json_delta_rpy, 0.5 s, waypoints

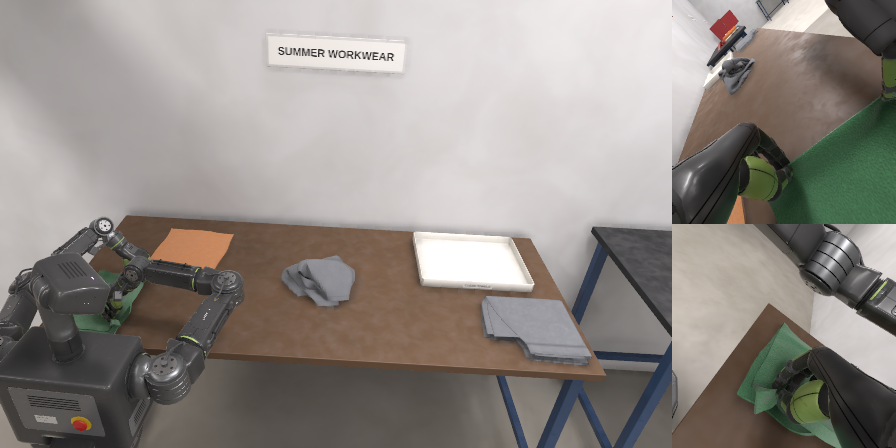R 389 116 39, 1 2 -100, 2 100 2, 0, tips 17 49 120, 26 58 126, 5 57 125, -12 52 122, -28 53 109. L 591 120 38, 0 -1 -100, 2 100 -1, 0, tips 17 -47 121, 16 -61 125, 4 -58 125, -12 -54 122, -28 -55 110. Base. Camera -751 -650 1154, 85 5 -52, 9 -100 5

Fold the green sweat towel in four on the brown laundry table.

{"right": {"position": {"x": -0.7, "y": 23.7, "z": 36.0}, "rotation": {"roll": -0.5, "pitch": -0.1, "yaw": 0.0}, "thumb": {"thumb_x": 3.0, "thumb_y": 26.0, "thumb_z": -16.2}, "index": {"index_x": -6.1, "index_y": -21.4, "index_z": -10.1}, "middle": {"middle_x": -0.2, "middle_y": -10.6, "middle_z": -4.9}, "ring": {"ring_x": 0.1, "ring_y": -1.2, "ring_z": -0.4}, "little": {"little_x": 0.1, "little_y": 0.0, "little_z": 0.0}}, "left": {"position": {"x": 1.0, "y": 23.3, "z": 36.2}, "rotation": {"roll": 0.0, "pitch": -0.1, "yaw": 0.0}, "thumb": {"thumb_x": 3.5, "thumb_y": -27.9, "thumb_z": -17.0}, "index": {"index_x": 4.2, "index_y": 23.6, "index_z": -9.8}, "middle": {"middle_x": 0.1, "middle_y": 10.1, "middle_z": -5.2}, "ring": {"ring_x": 0.0, "ring_y": 1.0, "ring_z": 0.0}, "little": {"little_x": 0.1, "little_y": 0.3, "little_z": 0.0}}, "base": {"forward": -0.1, "left": 0.2, "turn_left": 0.0}}
